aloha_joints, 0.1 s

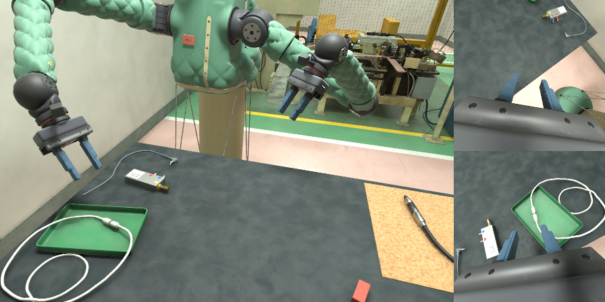R joints 108 11 -128 70 -26 37 -55, 967 121 124, 12 60 -79, 98 -19 0, 46. L joints -7 61 30 128 -93 89 -13, 569 508 189, 45 -38 -81, -65 -76 0, 45. Torso joints 608. Camera 1392 646 534, -80 -32 -51, -38 92 2
[-0.120, 1.066, 0.532, 2.235, -1.623, 1.554, -0.230, 0.41, 1.886, 0.198, -2.239, 1.222, -0.446, 0.652, -0.964, 0.42, 0.608]

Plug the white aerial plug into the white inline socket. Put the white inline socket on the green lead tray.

done
